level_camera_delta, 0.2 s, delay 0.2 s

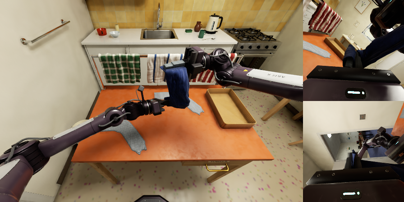R 56 222 374, -95 -1 -31, 0 100 0, 4. L 108 402 391, 95 0 31, 24 -62 -75, 5. Base. Head 0 46. Camera 1505, 0 72 69, 100 0 0

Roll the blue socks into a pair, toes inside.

R500503500500500500496 L500497499534500511502 B500500500
